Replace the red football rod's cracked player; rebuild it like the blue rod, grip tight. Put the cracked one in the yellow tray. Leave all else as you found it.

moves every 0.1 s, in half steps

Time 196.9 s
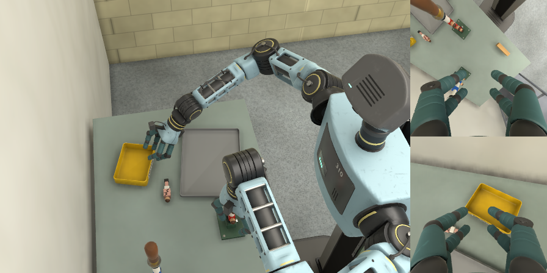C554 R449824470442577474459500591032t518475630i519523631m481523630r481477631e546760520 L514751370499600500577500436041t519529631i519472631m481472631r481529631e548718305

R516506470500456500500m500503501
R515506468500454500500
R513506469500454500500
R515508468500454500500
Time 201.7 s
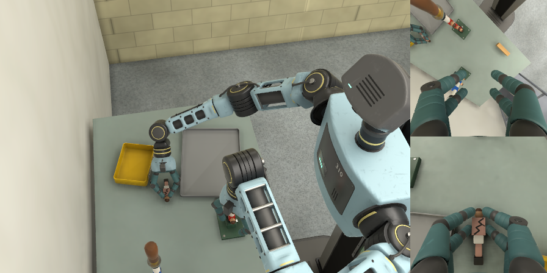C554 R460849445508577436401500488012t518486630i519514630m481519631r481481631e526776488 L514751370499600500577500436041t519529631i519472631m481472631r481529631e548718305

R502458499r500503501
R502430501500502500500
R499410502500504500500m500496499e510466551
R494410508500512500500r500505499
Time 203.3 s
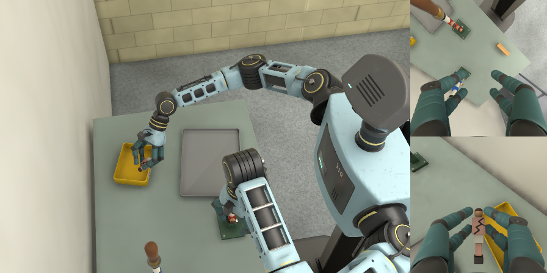C554 R441825461462577449420500559017t518483631i519516631m481518631r481482631e535766509 L514751370499600500577500436041t519529631i519472631m481471631r481529631e548718305

R463490530501548502500m500492497e497486505
R463488530498546501500
R463488530498546501500r500509497
R464490532500546500500m500491497
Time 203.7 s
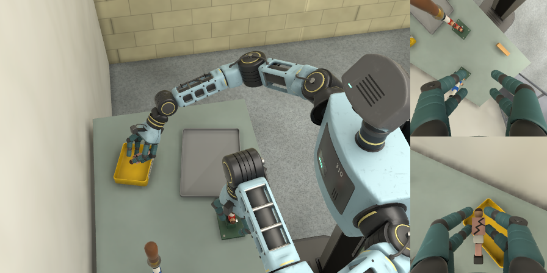C554 R435824466451577459436501577017t518483631i519516631m481518631r481482631e534764510 L514751370499600500577500436041t519529631i519472631m481471631r481529631e548718305

R463490530501546502500
R465498530501546502500r500510497
R466506527501542502500
R473526521502536499500
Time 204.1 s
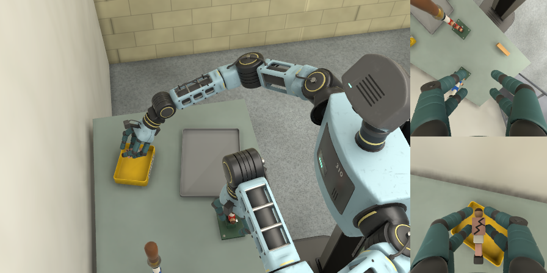C554 R428824471441576473458500591017t518483631i519517631m481518631r481482631e532764508 L514751370499600500577500436041t519529631i519472631m481472631r481529631e548718305

R480544517502526499500m500490497
R490556509500516500500r500511497
R497554505
R502536501
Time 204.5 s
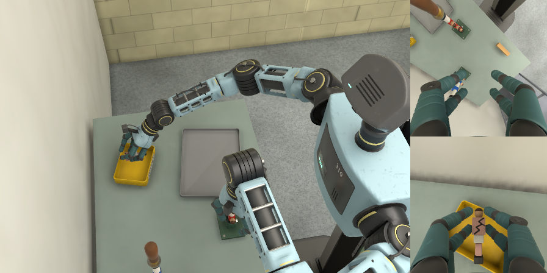C554 R425833474439577480469501595017t518483631i519517631m481518631r481482631e530767504 L514751370499600500577500436041t519529631i519472631m481471631r481529631e548718305

Rm500489497
R504504499r500511496
hold
Rm500488496
Rr500512496
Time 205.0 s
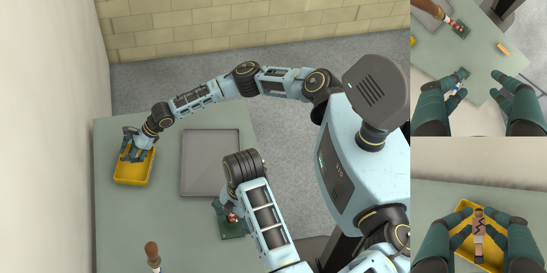C554 R426834474439577480469500595017t518483631i519517631m481518632r481483631e530768503 L514751370499600500577500436041t519529631i519472631m481472631r481529631e548718305

R502506499
R504522499
R504542499m500487496
R504560499
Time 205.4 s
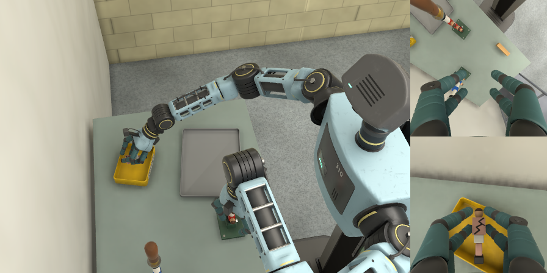C554 R426838474439577480469500595017t518483631i519517631m481518632r481483631e530770501 L514751370499600500577500436041t519529631i519472631m481471631r481529631e548718305

R502562499m500487495
R504552499502502501500r500512495
R504534499m500486495r500513495
hold
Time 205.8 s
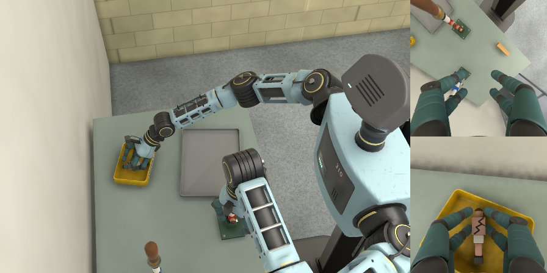C554 R426847474439577481470500595017t518483631i519517631m481518631r481482631e529774496 L514751370499600500577500436041t519529631i519472631m481471631r481529631e548718305

R504504499500500500500
Rm500486495
hold
Rr500514495
Rt500494500i500506500m500492496r500508496
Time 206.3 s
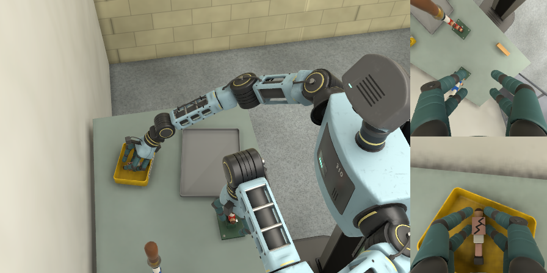C554 R426848474439577481470500595017t518483631i519517631m481518631r481482631e529774495 L514751370499600500577500436041t519529631i519472631m481472631r481529631e548718305

Rt500488500i500513500m500500497r500500497
Rm500502497r500497497
Ri500508500m500504498r500496498
Rm500505499r500495499
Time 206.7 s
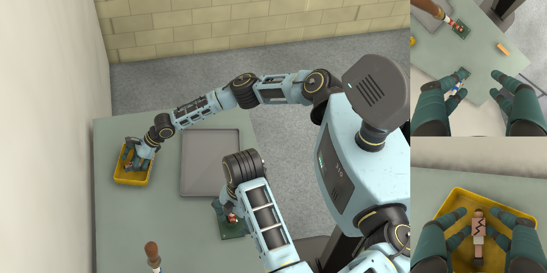C554 R426848474439577481470500595040t518472631i519528631m481520629r481480629e529774495 L514751370499600500577500436041t519529631i519472631m481472631r481529631e548718305

Rm500507501r500493501
Rm500507502r500493502
Rm500506502
hold
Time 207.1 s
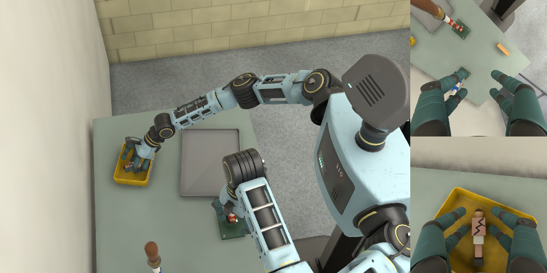C554 R426848474439577481470500595041t518471631i519529631m481527630r481473630e529774495 L514751370499600500577500436041t519529631i519472631m481472631r481529631e548718305

Rr500498501
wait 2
R502480499e497488509
R502460499
R504428499
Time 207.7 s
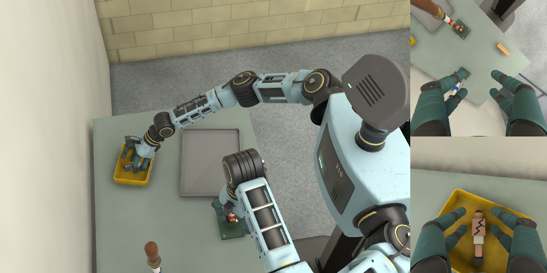C554 R425846474439576481470500595041t518471631i519529631m481529631r481471631e529773497 L514751370499600500577500436041t519529631i519472631m481472631r481529631e548718305

R510406497
R528400496
R551408495
R578428495
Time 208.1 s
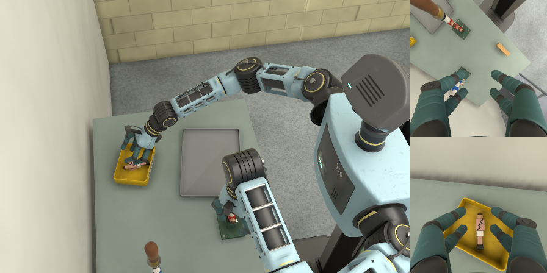C554 R429831474438576481470500595041t518471631i519529631m481529631r481471631e533766507 L514751370499600500577500436041t519529631i519472631m481471631r481529631e548718305

R596444492
R589460491
R573472492
R544484495
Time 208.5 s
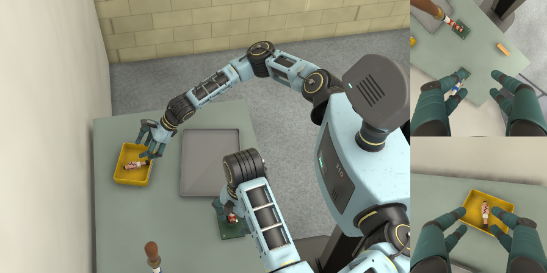C554 R442823473438576481470499595041t518471631i519529631m481529631r481471631e542760518 L515751370499600500577500436041t519529631i519472631m481471631r481529631e548718305

hold
hold
hold
hold
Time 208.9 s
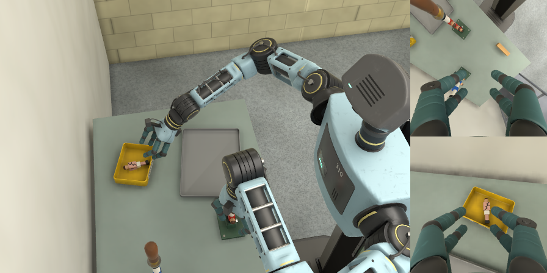C554 R445822472439577481470500595041t518471631i519529631m481529631r481471631e544759519 L514751370499600500577500436041t519529631i519472631m481472631r481529631e548718305

hold
hold
hold
hold
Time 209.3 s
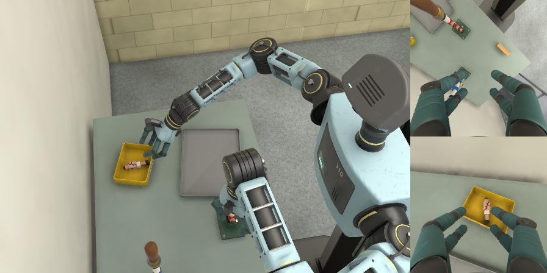C554 R446822472439577481470500595041t518471631i519529631m481529631r481471631e544759519 L514751370499600500577500436041t519529631i519472631m481471631r481529631e548718305

hold
hold
hold
hold
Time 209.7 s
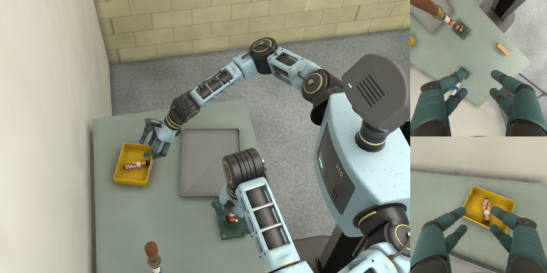C554 R446822472439577481470500595041t518471631i519529631m481529631r481471631e544759519 L514751370499600500577500436041t519529631i519472631m481471631r481529631e548718305

done
